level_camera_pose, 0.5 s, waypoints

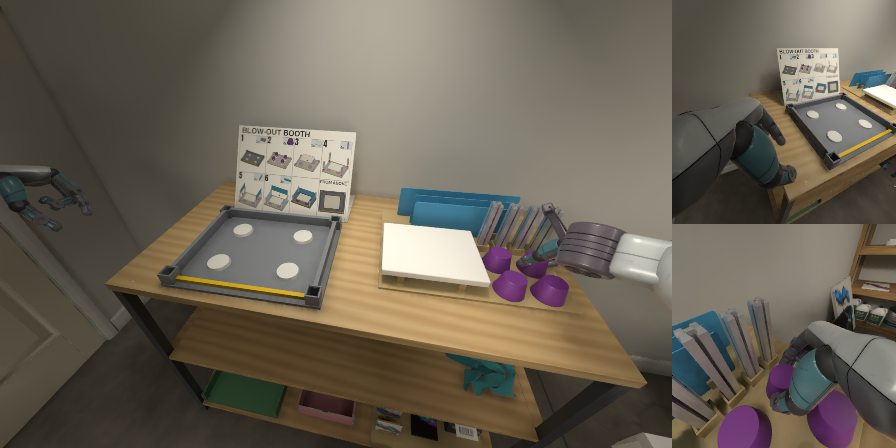R 535 488 511, -12 84 53, 98 0 21, 50, tips 22 21 153, 30 90 154, 6 93 155. L -619 344 505, 54 82 -20, -34 -1 -94, 25, tips 21 -26 154, 22 -90 155, 9 -54 93. Base. Head -9 36. Camera 533, 0 59 81, 100 0 0
R634622378488584553598500521050t500500500i500500500m500500500 L345586376554582480466499406025t500500500i500500500m500500500 B500500500 E500500

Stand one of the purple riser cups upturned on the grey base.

R620603376488584553598500522036t501509499i500495499m500496499 L345586376554582480466499406026 B501500500 E499500
